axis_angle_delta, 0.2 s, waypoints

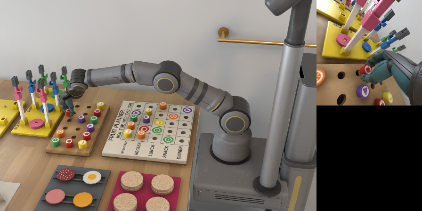R 684 -75 64, 0 0 -100, 72 -70 1, 25, tips 13 21 104, 20 59 105, 6 58 105. Base. Camera 122 1179 984, 14 -82 -56, -99 -16 -1

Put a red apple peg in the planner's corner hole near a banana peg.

position: -8.4 -4.4 3.0; gripper: 1.0; thumb: 0.1 1.0 -0.2; index: -0.1 -0.5 -0.1; middle: 0.0 -0.4 -0.1
base: 0.0 0.0 0.0
